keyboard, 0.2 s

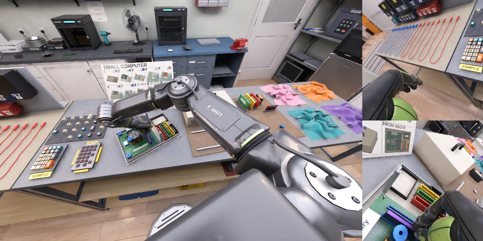R -188 508 382, 0 100 1, 83 -1 56, 0, tips 15 42 124, 23 50 126, 6 50 124, -10 41 60, -22 41 55. L -565 352 -11, 0 100 0, 89 -1 -46, 96, tips 15 12 123, 21 -106 124, 4 -106 125, -13 -107 122, -28 -104 102. Base. Head -28 48. Camera 571, 0 74 67, 100 0 0

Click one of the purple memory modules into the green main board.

R> f5 thumb 0 7 -3 index 0 -3 -1 middle 0 -3 -1
